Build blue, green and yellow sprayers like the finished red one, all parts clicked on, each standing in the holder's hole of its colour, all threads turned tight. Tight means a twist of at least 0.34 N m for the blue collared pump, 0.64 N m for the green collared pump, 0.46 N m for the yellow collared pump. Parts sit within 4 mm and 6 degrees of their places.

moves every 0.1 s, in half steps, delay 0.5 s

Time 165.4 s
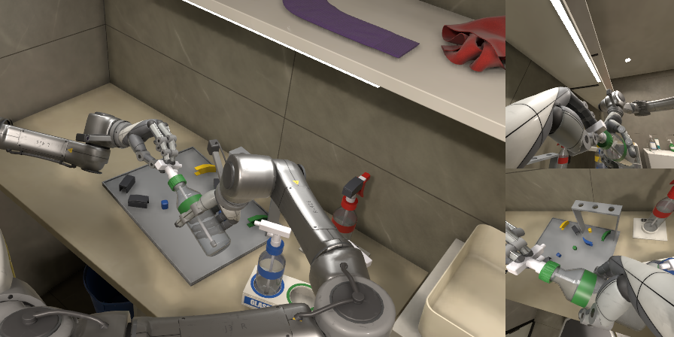C539 R488697442425566498553562558037t514525634i525577635m506578635r489578632e546645347 L472681470558528423443581487010t516464634i525438636m509438636r489453560e344689499

Rt505543477 L499496496538518451500t498469487
Rt505543477i498469489r500494499 L499496496549524438500t498468487
Rt504543477r500495499 L499496496557528429500t497468487
Rt504542478i496470489m500496498 L499498496560530426500t497469486m504516491
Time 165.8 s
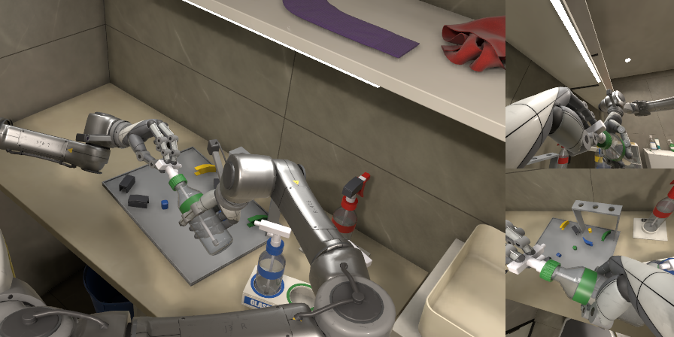C539 R487697442425566497552562558018t516535631i523573633m506566631r489573632e546645347 L472681470558528423443581487010t516464634i525438636m505438636r489453560e344689499

Rt503541480i490475492m500498499 L499500496560530426500t496469487i498519492
Rt503539482i490477493m499500500r500495499 L499500496560530426500t496470487m502517491
Rt503537483i492476492 L499500496562530426500t496470487m497516492
R503498497501500502500t502536484r500496499 L497498493562530426500t496468487i496515494m496515493
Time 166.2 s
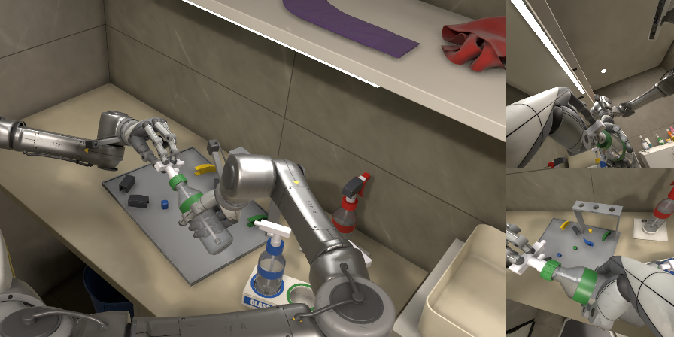C539 R488697442425566498552562558017t516535631i526572633m506564632r489569630e546645347 L472681470558529424472595514009t516464634i525437636m502440635r489453560e354693500

Rt502535485 L497498493560530428500t497468487
Rt502535485 L497498495560528428500t497468486
Rt502536484i497474492 L499498498562528428500t497468486i496516493m499515492
Rt502536483i497474491m501499499 L499498498562530428500t497468486
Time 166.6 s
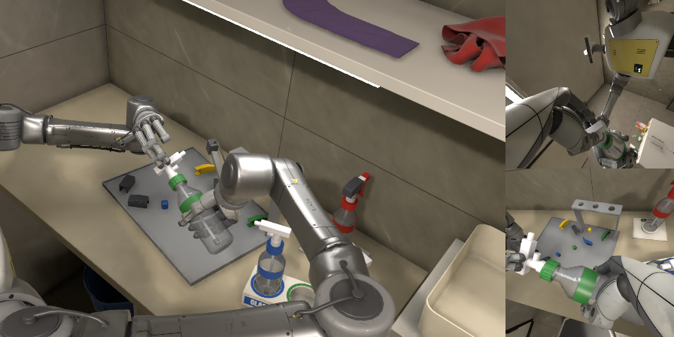C539 R487697442425566497553562558017t516535631i526572633m506563631r489569630e546644348 L471681470559530425529579554010t516465634i527439635m510439635r489453560e370692503

Rt502537483 L499498498562530428500t497468487
Rt502537484i496473491 L499498498560528426500t496468487m500515492
R499498498t502538483m500498500 L497498497560528426500t496468487i498517493
Rt502538482i495473491m500498499 L497498497560528426500t496468487
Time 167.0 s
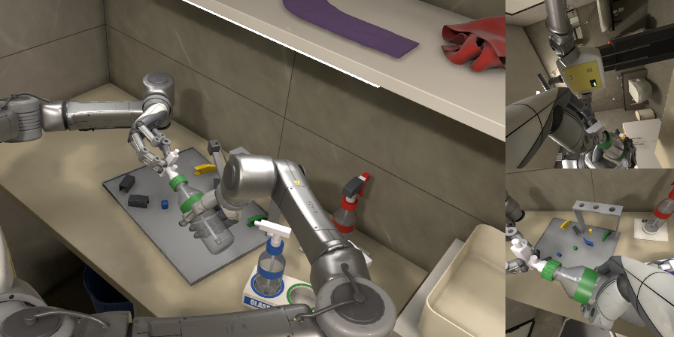C539 R488697441425566497552562559017t516535631i525572633m505564631r489568630e546645347 L471682469560530426571522567010t516465634i526438636m506439635r489453560e381686506

Rt502537483i494474491 L499500498560528428500t496468486m501515492
Rt501536484m500499499 L500500498560528428500t496468486
Rt501537483 L500498498560528426500t496468486
Rt502539482i498473491m500498499r500496499 L499498498560528426500t496468486m498515492
